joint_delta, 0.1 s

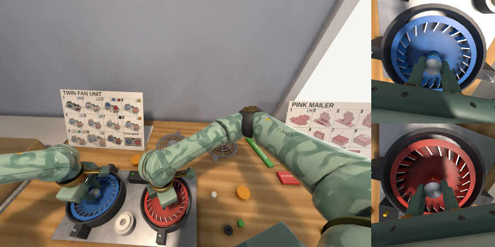R joints 79 17 -99 116 100 -102 -145, 325 -21 878, 0 0 -100, -99 -12 0, 30. L joints 107 41 -129 111 102 -67 155, 427 219 877, 1 1 -100, -92 39 -1, 30. Torso joints 341. Base. Camera 143 -28 1384, 70 -25 -67, -34 -94 0

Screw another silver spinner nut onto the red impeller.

R499499492494491512608491 L468512536495491474385470 B500500500
